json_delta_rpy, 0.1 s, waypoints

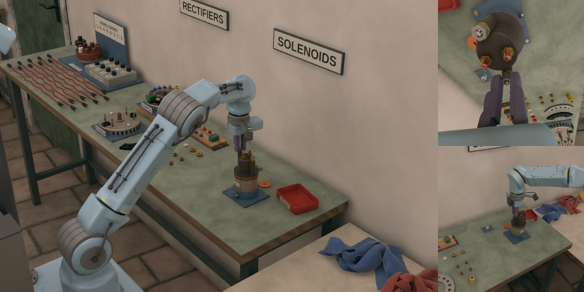R 651 119 165, 0 -1 -100, -99 15 0, 11. Camera -399 -1164 1080, 53 70 -48, 79 -61 -1

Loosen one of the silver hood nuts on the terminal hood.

{"arm": {"position": {"x": 0.4, "y": -2.6, "z": 0.0}, "rotation": {"roll": 0.2, "pitch": 0.1, "yaw": 26.0}, "grip": 0.09}}
